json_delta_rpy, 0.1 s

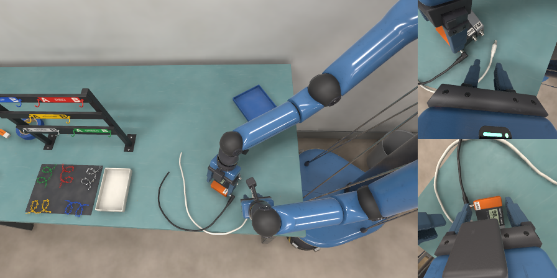R 572 216 54, 15 33 -93, 91 -42 0, 79. L 453 250 69, 17 -45 -87, -96 -29 -4, 34. Camera 476 480 1006, 16 -41 -90, -98 -20 -9

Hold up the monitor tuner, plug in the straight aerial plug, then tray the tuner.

{"right": {"position": {"x": 1.1, "y": 2.0, "z": -5.0}}}
